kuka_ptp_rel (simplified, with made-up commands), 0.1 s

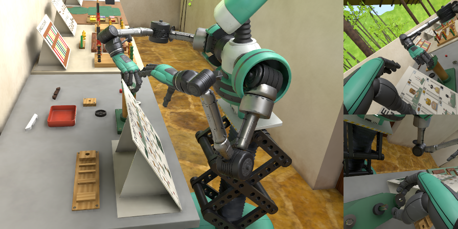R joints 101 31 -85 79 129 -93 -83, 472 -59 1010, 0 1 -100, -70 72 1, 36, tips 15 21 124, 23 72 125, 6 72 125, -10 40 66, -21 39 60. L joints 29 27 25 129 92 -94 -20, 410 206 1117, 31 -52 -80, -41 69 -60, 96, tips 15 12 123, 21 -106 124, 4 -106 125, -13 -107 122, -28 -104 102. Torso joints 230. Base. Camera 578 1174 1536, -20 -87 -46, -98 19 7

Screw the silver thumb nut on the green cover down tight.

R: PTP_REL {A1 0.70, A2 -4.20, A3 -1.22, A4 -3.99, A5 -1.12, A6 -6.45, A7 -10.70}
R: GRIP(36.2)
L: PTP_REL {A1 -0.11, A2 -0.05, A3 -0.02, A4 0.03, A5 -0.06, A6 0.02, A7 -0.07}
